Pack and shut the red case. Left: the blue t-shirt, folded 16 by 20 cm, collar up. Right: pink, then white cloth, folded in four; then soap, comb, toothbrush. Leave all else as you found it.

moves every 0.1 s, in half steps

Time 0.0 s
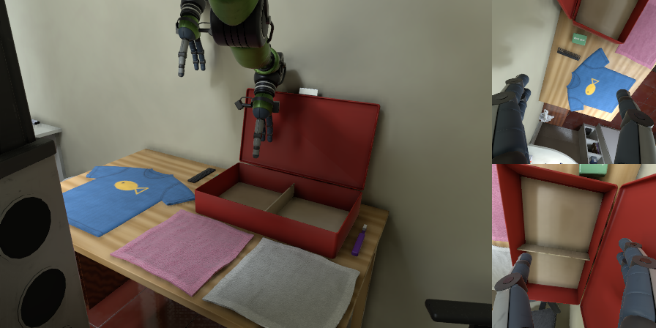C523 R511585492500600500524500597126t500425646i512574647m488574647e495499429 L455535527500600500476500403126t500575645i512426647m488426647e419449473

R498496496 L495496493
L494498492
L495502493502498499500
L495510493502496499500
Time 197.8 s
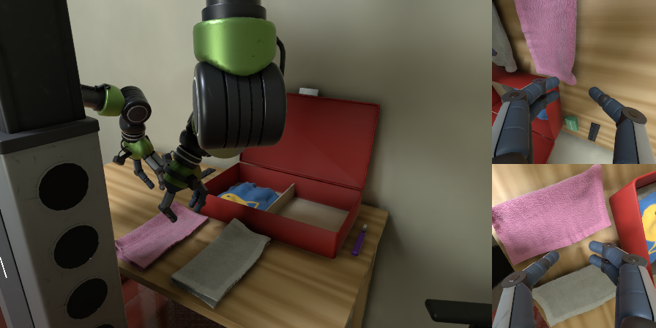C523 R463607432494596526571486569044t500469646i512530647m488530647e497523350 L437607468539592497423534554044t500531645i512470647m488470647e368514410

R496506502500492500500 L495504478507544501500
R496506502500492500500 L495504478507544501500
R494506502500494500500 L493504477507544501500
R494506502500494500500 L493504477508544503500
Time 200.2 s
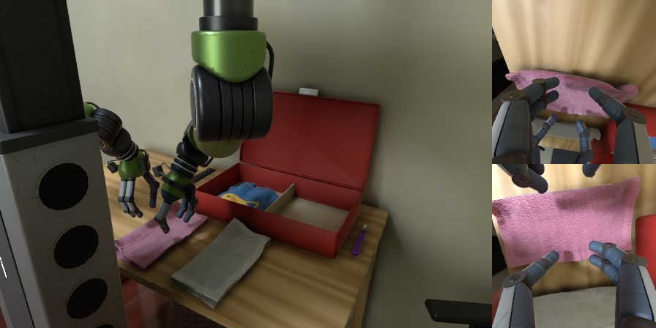C523 R456617434484597517553494585044t500469646i512530647m488530647e494525363 L433616448517597484546507589044t500531645i512470647m488470647e349507430

R494516502 L514524488501514497500
R496518500 L513524490
R496520502 L511524491
R496522502 L512524493
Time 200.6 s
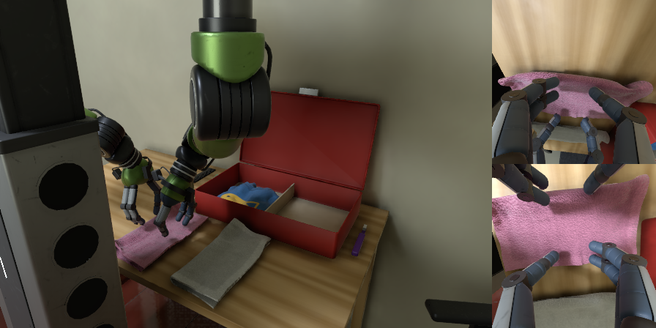C523 R455619434483597517552494585044t500469646i512530647m488530647e494525366 L435619446517597483551506586044t500531645i512470647m488470647e351510435

R496522502 L508524494
R498524501 L507524495
R498524501 L505522496
R498522501 L505520496
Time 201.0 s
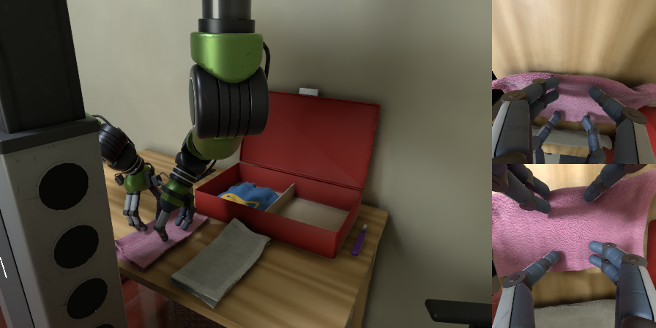C523 R455624435483597517552494585044t500469646i512530647m488530647e493526368 L437624445517597483551506586044t500531645i512470647m488470647e354511438

R498516501 L501516497
R498510501 L501512497i500498500
R499506498 L500508500
Rt500499500
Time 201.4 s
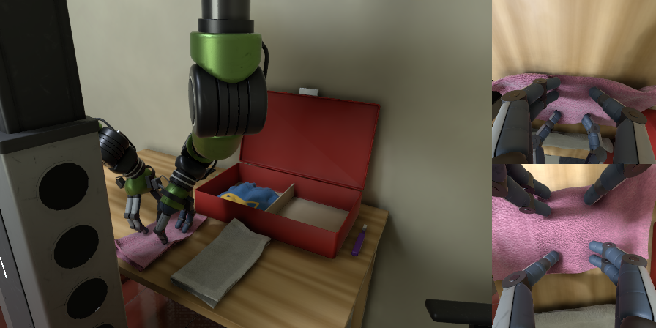C523 R454625435483597517552494585044t500469645i512530647m488530647e493526370 L437625445517597483551506586043t500531645i512472646m488470647e355512438

Li500496501
hold
Li500496502
Lt500501501i500495502
Rt500502500i500498500m500498500 Lt500498500i500500501m500502500
Rt500507499i500494499m500495499 Lt500494499i500504500m500506499
Rt500511497i500491498m500491498 Lt500489497i500507499m500509498
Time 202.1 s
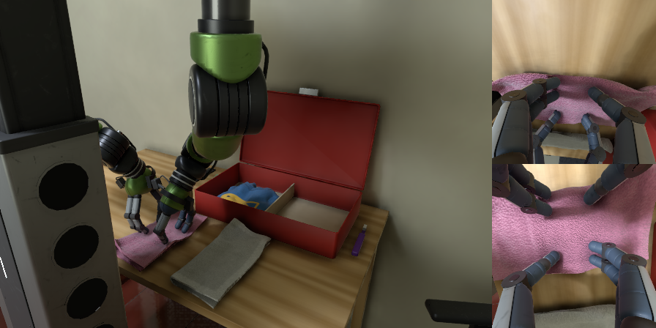C523 R454625435483597517552494585042t500470645i512529647m488530646e493526370 L437626445517597483551506586041t500529645i512472646m488471647e355512438

Rt500511497i500492498 Lt500491498
Rt500511497i500491498m500490498 Lt500491498i500508499m500507499
Rt500505500i500495500m500494500 Lt500496500m500504500
R502502499
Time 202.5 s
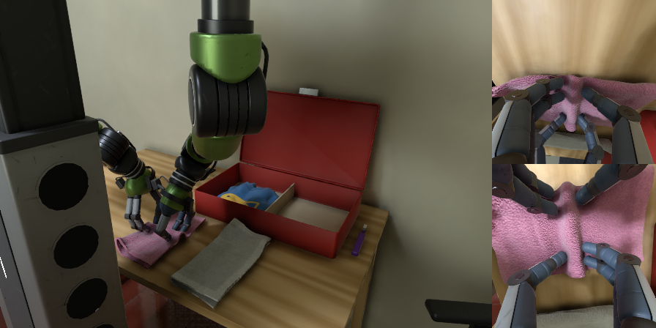C523 R454626435483597517552494585021t500482642i512519645m488520644e493526370 L437626445517597483551506586024t500519643i512477645m488480645e355512438

Rt500499502m500499501 Lt500500501
Ri500500501 Li500503501
R501502497t500497501i500502501m500501501 Lt500501501i500502501m500499501
Rt500496501i500503501m500502501 Lt500498500i500504500m500502500
R501504497502500499500t500496502 L500504500498502501500t500496499i500506499m500504499
Rt500499501i500499500m500501501 Lt500491497i500509498m500508498
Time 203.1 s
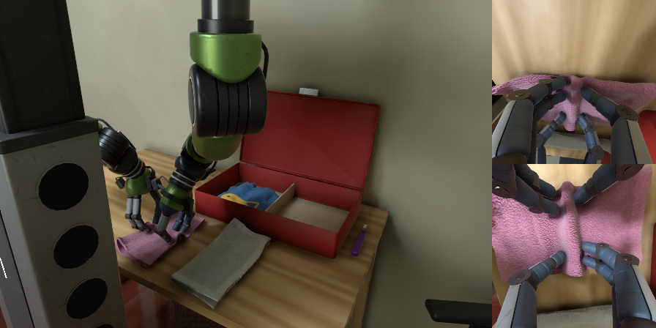C523 R454626435483597517552494585023t500480644i512521646m488520645e493526370 L437626445517597483551506586019t500518643i512480645m488483645e355512438

Rt500505499i500495499m500497500 Lt500489496i500511497m500509497
Rt500512496i500489497m500491498 Lt500484494i500514496m500512496
R502504499502500499500t500520491i500483494m500484495 L501504502498500501500t500488495
Rt500520491i500483494m500483494 Lt500487495i500512497m500510497
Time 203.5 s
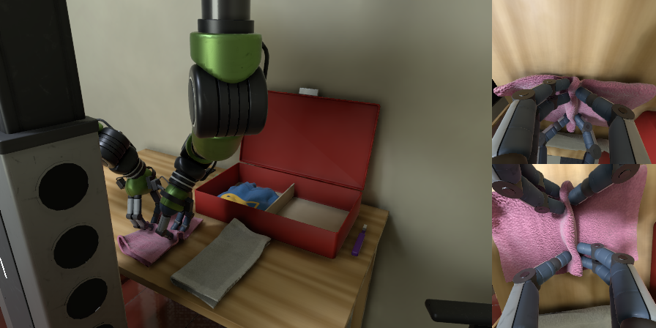C523 R454626435484597518552493585006t500489641i512512644m488513644e493526369 L437626445517597482552507585006t500511641i512486644m488489643e355512436

R501502497t500515493 Lt500489496m500509498
R501502497502500499500t500515493i500487495m500487495 L500502500t500486494i500514496m500511497
Rm500487496 L500502500499502503500t500485493i500515495m500512496
R501502497502502499500t500515493 Lt500484493i500516495m500513495
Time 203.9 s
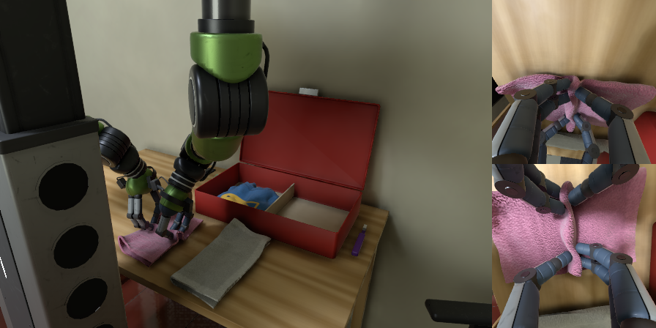C523 R454626435484597519552492585005t500489641i512511644m488512644e493526369 L437626445516597481552509585004t500510642i512487644m488490644e356513434

R501502497502502499500t500516493i500487495 Lt500484492
R501502497504502498500m500487495 L500504500498500501500i500516494m500513495
L498504501496500502500t500484492
R501502497503500497500i500486495m500486495
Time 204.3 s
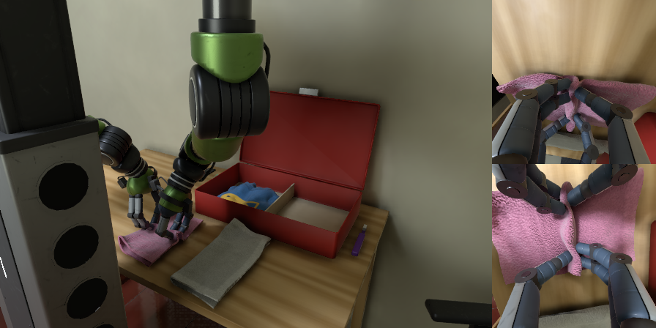C523 R454626435485597521552490585005t500490642i512511644m488512644e493526368 L437626445515597479552510585003t500509641i512488645m488490644e356513432

Rt500517492
R501502497503500497500i500486494 L500504500498502501500m500513494
Ri500486494 L498506501496502502500
R501504497502502499500m500485494
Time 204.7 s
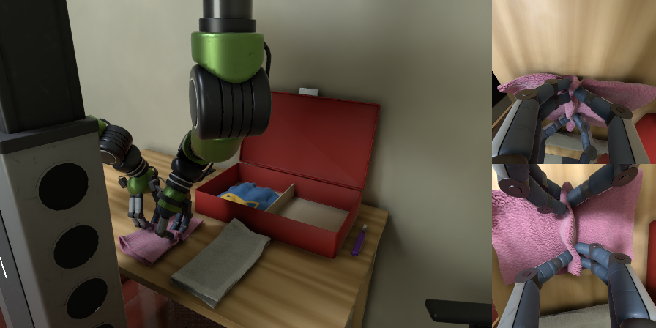C523 R454626435486597522552488585005t500490642i512511645m488512645e493526367 L437626445514596478552512584003t500509641i512488645m488490644e357513429

hold
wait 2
R502504499500500500500 L498504501
hold
hold
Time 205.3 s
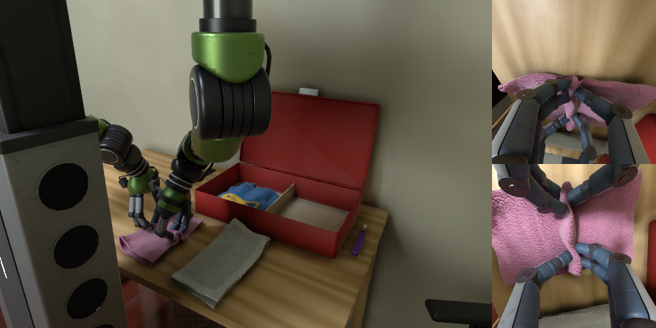C523 R454626435486596523553487584005t500490642i512511645m488512644e494526367 L437626445514596477553513584003t500509641i512488645m488490644e358513428

hold
R502498499502500499500 L497500499
R501490497 L497492499502498499500
R501476497505498496500 L497478499504498498500
R501462497507498495500i500485494 L497464499i500516493m500514494
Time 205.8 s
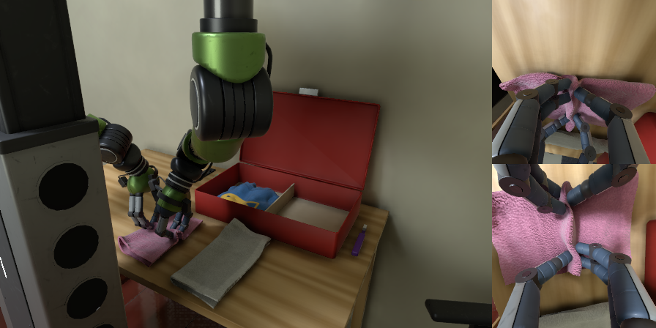C523 R454625435487596524552486584004t500490642i512511645m488512645e494526366 L437625445514596478552512585002t500508641i512488645m488490644e356513429

R501448497508496494500 L498448501506498498500
R502440495510496494500 L499440498507496497500
R501434497514496492500t500518491 L499434498509496496500
R503432497516498491500i500485493 L501432497510496494500
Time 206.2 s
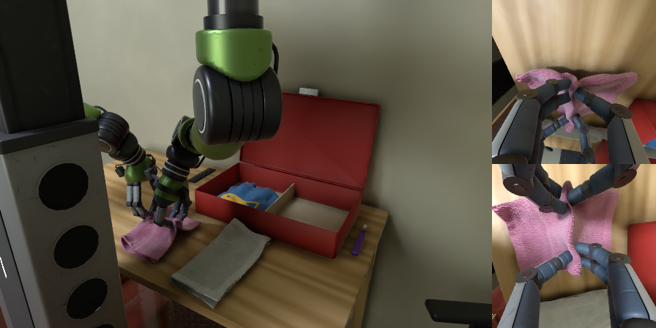C523 R454616435490595529550480584004t500490642i512511645m488512645e497525360 L437616445516597481551508586002t500508641i512489645m488490644e350509435

R504432498517498489500 L502430499510498494500
R507430497517500489500 L504430500512498493500
R509432496519500488500 L508430499512500493500
R512432497520500490500 L510432498512500493500
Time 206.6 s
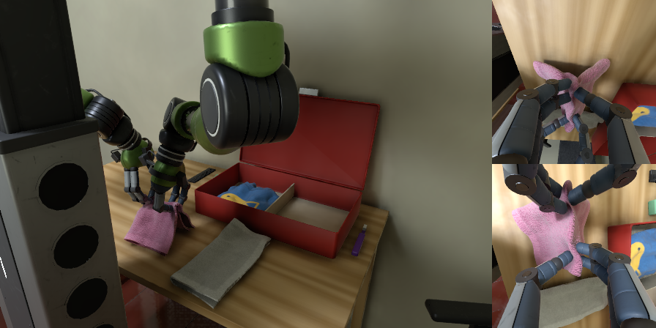C523 R455604435495592538548469582004t500490642i512511645m488513645e501523353 L438605445520597487550501587002t500508641i512489645m488490644e346505448

R516438496520500490500 L514436498512500493500
R520442496520500490500 L516442498510500494500
R526446496517500489500m500484493 L525446498511500495500
R536450494515500489500 L534448494509500496500
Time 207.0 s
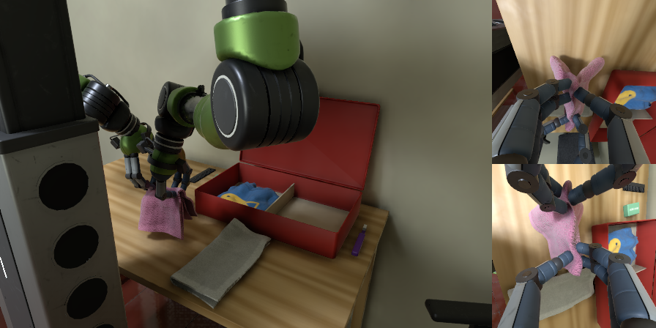C523 R458595435500588547546458578004t500491642i512511645m488513645e505521347 L441595445524597493550494586001t500508641i512489645m488490644e346503460

R546452492515500489500 L545450494509500496500
R554454490516500491500 L553454493508500494500
R561458490516500491500i500484493 L560458493508500494500
R565460490516500491500 L564462493509500496500
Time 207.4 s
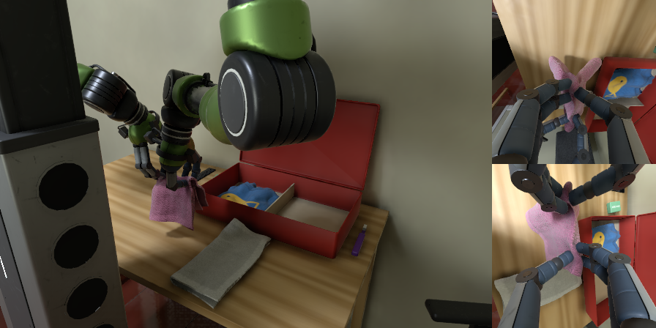C523 R466587434504584554543449574004t500491642i512511645m488513645e507519340 L448587444526596498550488586001t500508641i512489645m488491644e350506461

R568468491516500491500 L567466494507500497500
R569472493515500489500 L566472497507500497500t500484492
R565480495511500491500 L564480497507500495500
R564486497510500494500 L563484500507500495500
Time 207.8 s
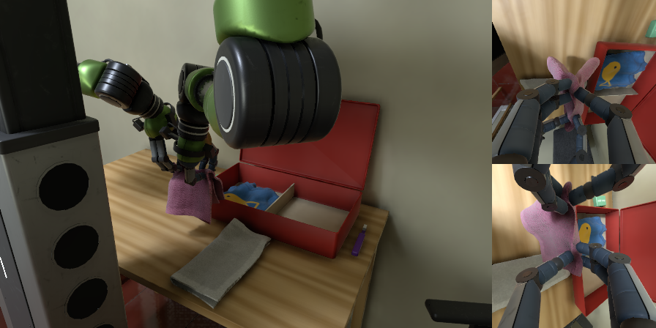C523 R476582433508579561541442570004t500491642i512511645m488513645e505515331 L459582444528596502550484585001t500508641i512489645m488491644e356511456

R565490499507500495500 L564490502507500497500
R565492501 L564490504507500497500
R566492503505500496500 L564492504507500497500
R566492503 L565492505507500497500
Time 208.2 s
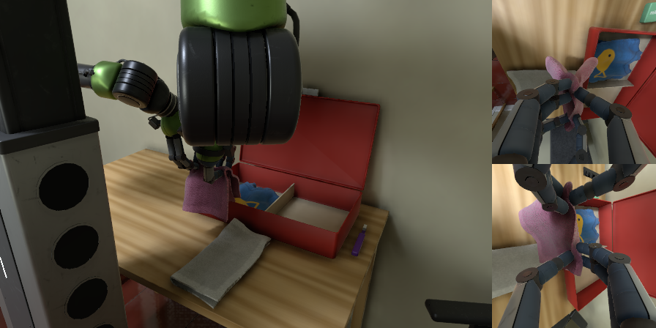C523 R487581434509577563540439568004t500491642i512511645m488513645e496513326 L469580444530595505549480585001t500508641i512489645m488491644e363516452

R569492504 L568494507507500497500
R569494504503502497500 L568494508
R570494508505502496500 L568494508505500496500
R570496508 L569496510505500496500
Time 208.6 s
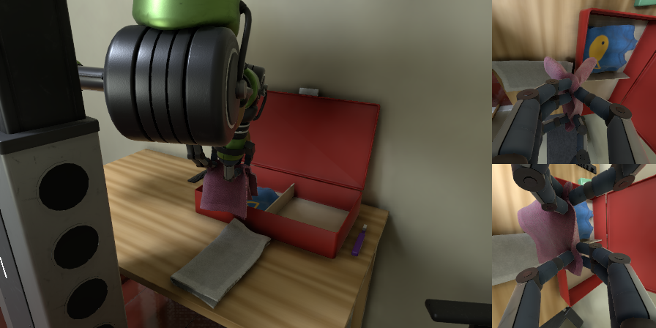C523 R498579435510575565539437567004t500491642i512511646m488513645e484513327 L480579445532595508549476584001t500508641i512489645m488491644e372520447

R571496509505500496500 L569496510507500495500
R571496509 L570498512507500497500
R569496510504500498500 L568498513507500497500
R569498510504500498500 L569498515507500497500
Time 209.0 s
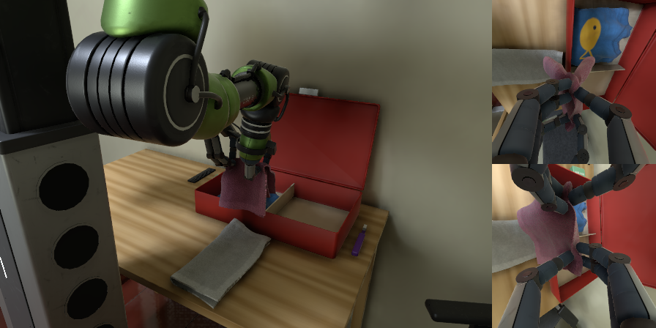C523 R509579437511574567538435566004t500491642i512511646m488513646e474515333 L492579447534594511549472583001t500508641i512489645m488491644e381523444

R568498513 L567498515
R568498513503502497500 L567498515505500496500
R569498515 L567500515505500496500
R569500515 L568502517
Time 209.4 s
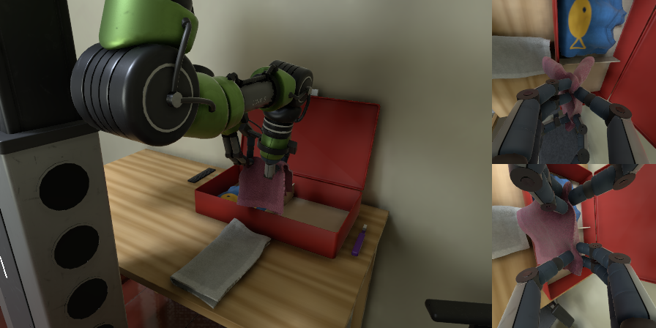C523 R520579439512572568538433564004t500491642i512511646m488513646e471518342 L503578449535593514548469582001t500508641i512489645m488491644e390525441

R569502515 L569502519506500498500
R572502516 L570502518
R572502516 L570502518504500498500
R572502516 L570502518504500498500
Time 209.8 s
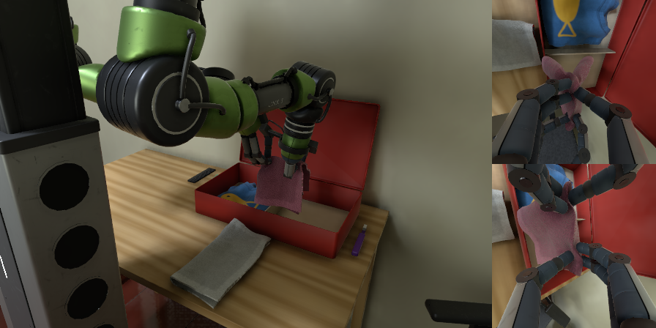C523 R531579442512572568538433564004t500492642i512511646m488513646e473521352 L514579451536592516548467582001t500508641i512489645m488491644e400526439

R570502518 L569504521504500498500
R569502519 L568504524504500498500
R566504523 L565506525503500497500
R563504526 L561506527505500496500
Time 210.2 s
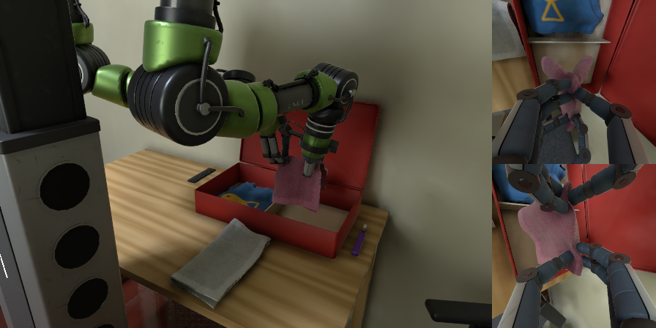C523 R542580445512572568538433564004t500492642i512511646m488513646e478524360 L525580455537591517547465581001t500508641i512489645m488491644e411525438

R555506529 L554506532
R551506533 L549506536
R543508536498500501500 L543508541504500498500
R540510540496500502500 L539512542
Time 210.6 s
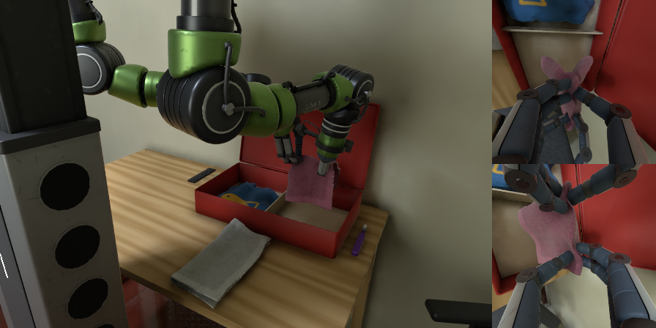C523 R551581450512572568538433564004t500492642i512511646m488513646e486525367 L534581460538590519547463580001t500508641i512489645m488491644e419524438

R537516541494500502500 L536518546
R535522544494500502500 L534524546
R534530546493500503500 L533532549502500499500
R533534547493500503500 L531536550
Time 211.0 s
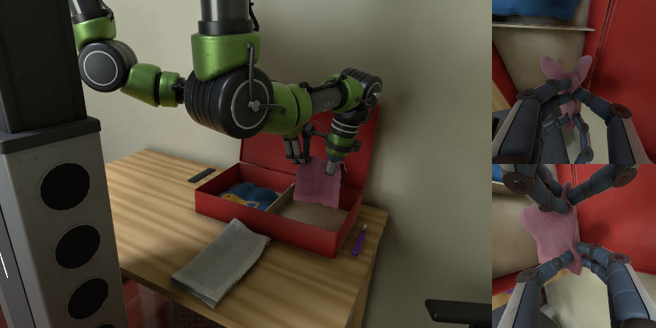C523 R558585457511575566539436566004t500491642i512511646m488513646e494526374 L540585467538590520547463580001t500508641i512489645m488491644e426523439

R529536544493500503500 L528538547504500498500
R525534539494500502500 L525536544
R517526532496500502500 L516528534
R511518521 L510520524
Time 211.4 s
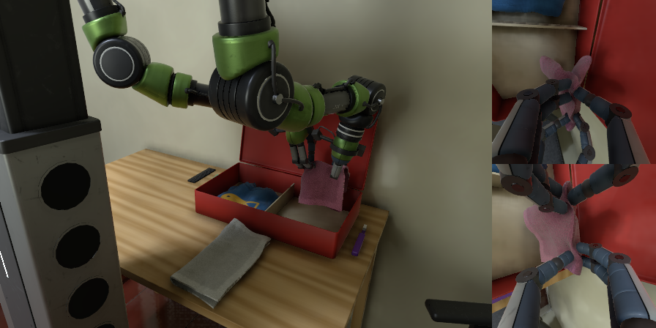C523 R562591463509577563540439569004t500491642i512511646m488513645e501525382 L545591473539590521547461580001t500508641i512489645m488491644e433521441

R503508512498500501500
R500502506 L499504509
hold
hold
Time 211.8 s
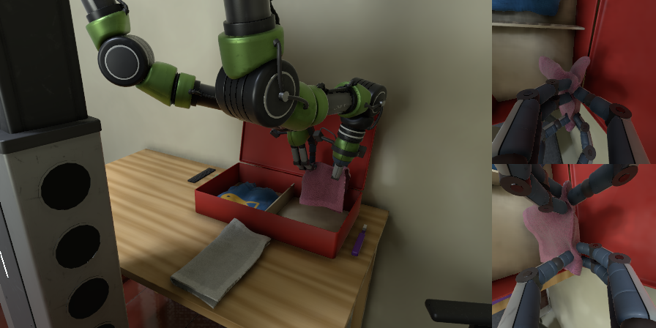C523 R563592465509578562540440569004t500491642i512511645m488513645e503524383 L546592475539590521547461579001t500508641i512489645m488491644e434521442

hold
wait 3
R496498500
hold
R497500503
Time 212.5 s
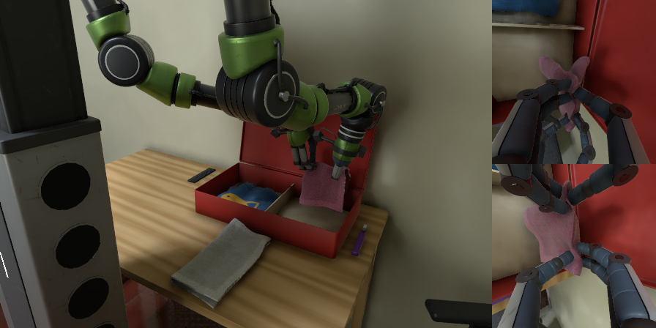C523 R563592465509578562540440569004t500491642i512511645m488513645e503524383 L546592475539590521547461579001t500508641i512489645m488491644e434521442

R498502505502500499500 L496500506502500499500
R500506511505500496500 L498502510505500496500
R499510513507500495500 L499506513507500495500
R497514514508500494500 L500508515510500494500
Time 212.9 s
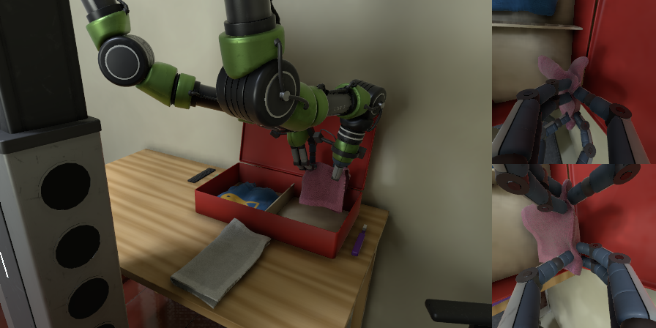C523 R564593466510577564540438568004t500491642i512511645m488513645e503524384 L546592476540589523546459579001t500508641i512489645m488491644e434520442

R496518510508500494500 L499510513510500494500
R494520507508500494500 L496512510512500493500
R492520501 L495514509512500493500
R487520495 L494516507512500493500
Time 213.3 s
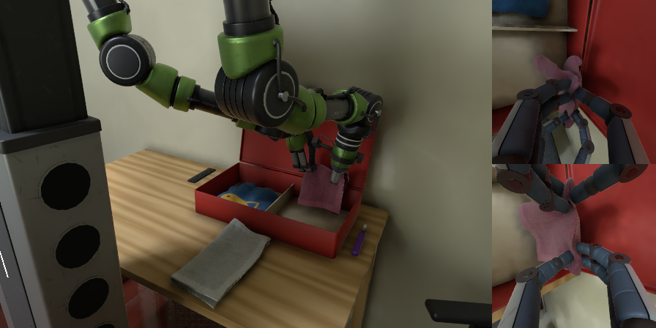C523 R564596468512573567538434565004t500491642i512511646m488513646e503524383 L546594477543586528544453576001t500508641i512489645m488491644e435520442

R484520487498500501500 L493518503512500493500
R481520480494500502500 L490520498
R480518478493500503500 L485522489
R481516475493500503500 L480522482
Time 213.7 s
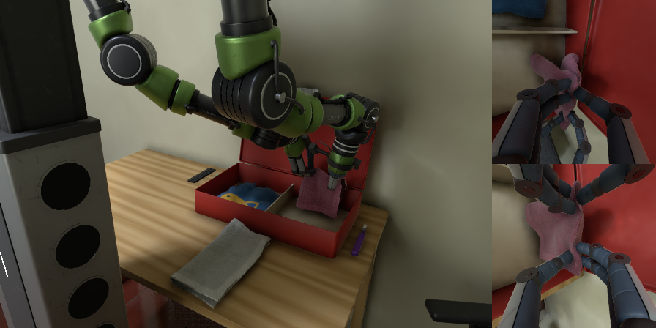C523 R561599465511575566539436566004t500491642i512511646m488513646e502525382 L546597477546583532543447573001t500508641i512489645m488491644e436520441

R481514475492500506500 L476522478498500501500
R481514475492500506500 L476522473495500504500
R481512475490500506500 L476520473493500505500
R481512475489500505500 L479518474492498506500
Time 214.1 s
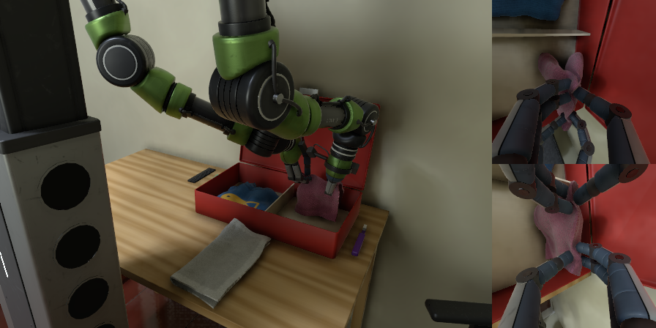C523 R559602461509578562540440569004t500491642i512511646m488513645e501525381 L543601472545584531544449574001t500508641i512489645m488491644e434521440

R481512475489500505500 L478516472492498506500
R484510476491500504500 L479514474492500506500
R484508478492500506500 L479512476492500506500
R487504484 L484508483i500516493
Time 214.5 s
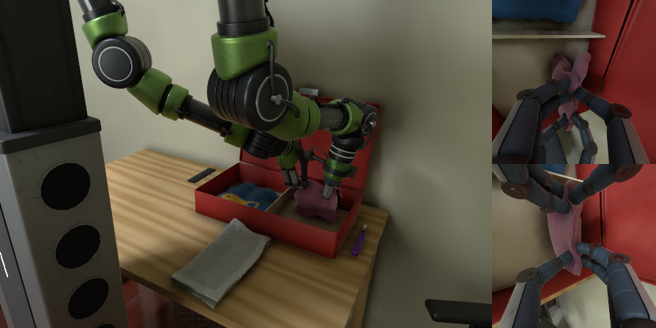C523 R557604458506581558542445572004t500491642i512511645m488513645e500525381 L540603468543586527545454577001t500508641i512489645m488491644e432521439

R489502489 L486506488494500502500
Lm500514494
R495500498498500501500
R497498499
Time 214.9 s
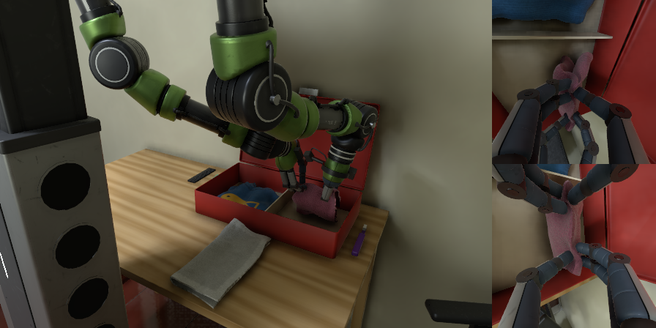C523 R556604456505582557543447573004t500491642i512511645m488513645e500525380 L539604466542587525545456578001t500508641i512489645m488491644e431521439

hold
hold
hold
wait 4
R495500498 L496500500
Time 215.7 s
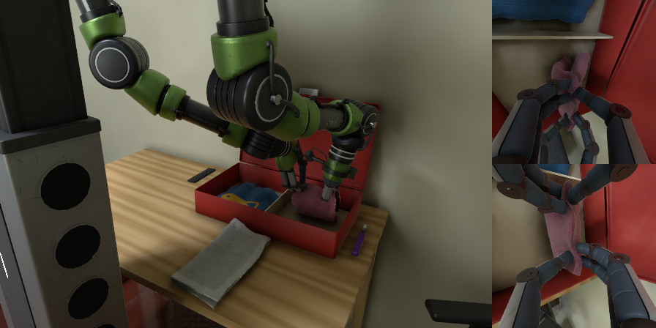C523 R556604456505582556543447573004t500491642i512511645m488513645e500525381 L539604466542587525545456578001t500508641i512489645m488491644e431522439

R494502496497500499500 L495502498499500503500
R492504492494500502500 L491506495495500504500
R489508489491500504500 L489510489493500505500
R487510484490500506500 L486514486492500506500
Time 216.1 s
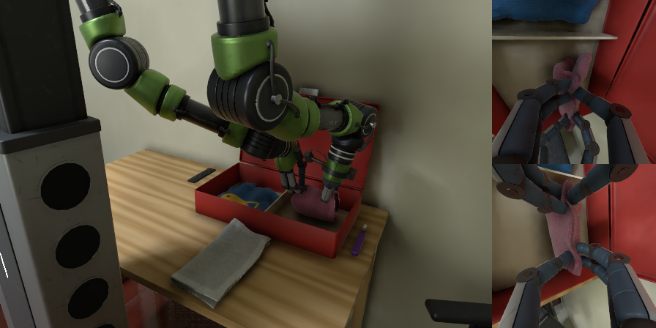C523 R555605455504584554544450575004t500491642i512511645m488513645e500525381 L538605465540589523546459579001t500508641i512489645m488491644e431522439

R485514480488500507500 L484516483490500506500
R484516476486500508500 L483518479490500506500
R484516476486500508500 L482516477488500507500
R481516475486500508500 L482518477488500507500
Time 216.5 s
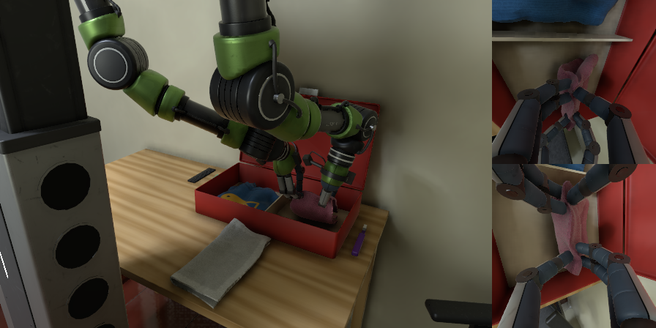C523 R553608451500588548546457578004t500491642i512511645m488513645e501525382 L536608461537591518547465581001t500508641i512489645m488491644e431522438

R481516475485500506500 L480518478488500507500
R481516475485500506500 L480518478490500506500
R481516475486500508500 L480518478490500506500
R483516475486500508500 L481518475490500506500
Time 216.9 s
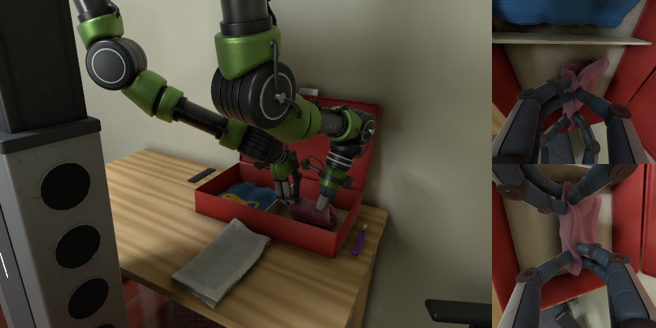C523 R550611447496591541547466581004t500491642i512510645m488512645e502525382 L533611457534593512548471583001t500507641i512489646m488491644e430522438

R482516473486500508500 L481518475490500506500
R483516475486500508500 L481518475490500506500
R484514476488500507500 L483516479492500506500
R486510482491500504500 L485512485493500505500
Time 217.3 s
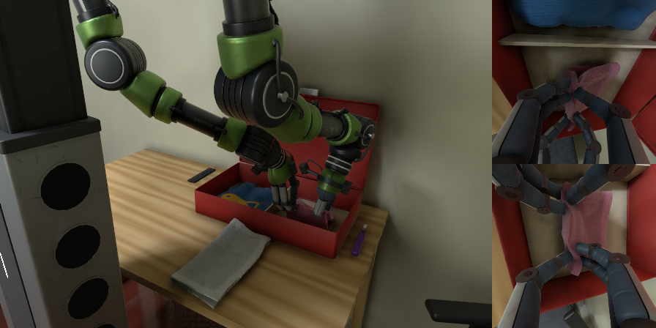C523 R548614443492594534549473583004t500490642i512510645m488512645e503524383 L531614453531595508549477584001t500507641i512489646m488490645e430522438

R490508487493500503500 L489508489494500502500
R492504492
hold
hold
hold
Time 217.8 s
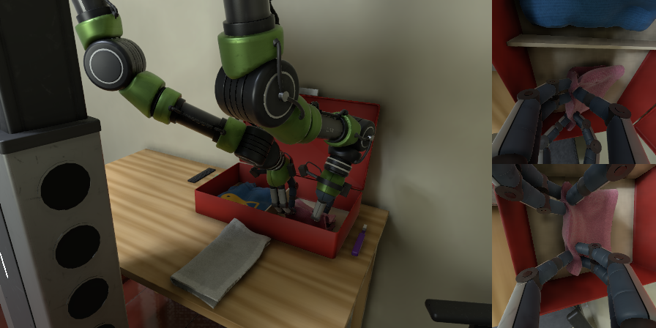C523 R548615442491594532549476584004t500490642i512510645m488512645e503524383 L530615451531595506549479584000t500507641i512489646m488490645e429522437

R494498496 L496498500
R493496494 L493496499499500503500
R490492487 L490492491
R489488483 L488490486496500502500
